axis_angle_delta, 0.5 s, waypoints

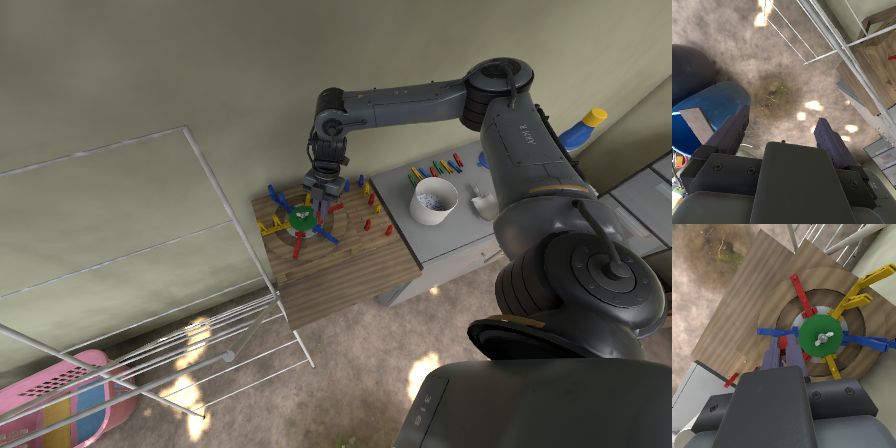R 448 -333 207, -7 33 -94, 98 21 0, 11. L 320 250 554, 0 0 -100, 0 -100 0, 94. Base. Head -55 62. Camera 197 -53 837, 27 -39 -88, -82 -58 0

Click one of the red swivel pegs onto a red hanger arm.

right position: 1.2 11.0 -1.5; rotation: 0.01 0.03 1.00 14.6; gripper: 0.0
left position: 0.0 0.0 0.0; rotation: -0.44 0.89 0.08 0.1
base: 0.0 0.0 0.0
